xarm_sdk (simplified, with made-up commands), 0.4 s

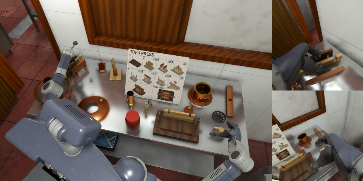R 538 -455 267, 35 68 -64, 89 -45 0, 96, tips 15 -12 123, 21 106 124, 4 106 125, -13 107 122, -28 104 102. L 614 697 117, 38 1 -93, 2 -100 0, 21, tips 15 -29 125, 24 -65 126, 7 -65 126, -10 -40 66, -22 -39 60. Base. Camera -71 -349 1179, 51 34 -79, 53 -85 -2
right.set_servo_cartesian([537.9, -454.8, 267.1, -180.0, -49.8, 63.1])
right.set_gripper_position(850)
right.move_thumb(15.0, -12.0, 123.1)
right.move_index(21.1, 105.6, 124.2)
right.move_middle(4.0, 106.3, 125.3)
right.move_ring(-12.5, 106.7, 121.6)
right.move_little(-28.1, 104.4, 102.2)
left.set_servo_cartesian([614.2, 697.4, 117.3, -179.8, -22.1, 1.2])
left.set_gripper_position(188)
left.move_thumb(15.1, -28.6, 124.8)
left.move_index(24.3, -64.9, 125.8)
left.move_middle(6.8, -64.7, 125.6)
left.move_ring(-9.9, -40.1, 65.9)
left.move_little(-21.6, -39.2, 59.7)
base.move(0.0, 0.0, 0.0)

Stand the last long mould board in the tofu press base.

right.set_servo_cartesian([537.8, -454.8, 267.1, -180.0, -49.9, 63.1])
left.set_servo_cartesian([614.1, 696.9, 107.0, -179.8, -22.1, 1.2])
left.set_gripper_position(190)
left.move_thumb(15.0, -28.7, 124.8)
left.move_middle(6.8, -65.2, 125.6)
left.move_ring(-10.0, -39.8, 65.2)
left.move_little(-21.4, -39.3, 59.7)
base.move(-0.1, 0.2, 0.0)
